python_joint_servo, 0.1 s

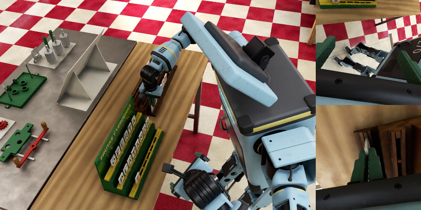R joints 65 78 -74 115 -107 73 -25, 354 -415 67, 0 0 -100, 89 -45 0, 4. L joints 94 76 -51 129 -50 75 -170, 320 211 414, 3 -70 -71, -74 -49 46, 110. Torso joints 488. Base. Camera 448 701 1253, -7 -68 -73, -99 16 -4
right.servo_j([1.134, 1.365, -1.292, 2.006, -1.870, 1.273, -0.432])
right.gripper.move(0.004)
left.servo_j([1.647, 1.323, -0.893, 2.246, -0.877, 1.315, -2.960])
left.gripper.move(0.110)
torso.move(0.488)
base.move(0.000, 0.000, 0.000)

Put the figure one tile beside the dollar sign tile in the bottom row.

right.servo_j([1.158, 1.385, -1.269, 2.031, -1.841, 1.311, -0.434])
right.gripper.move(0.000)
left.servo_j([1.647, 1.324, -0.892, 2.246, -0.877, 1.315, -2.961])
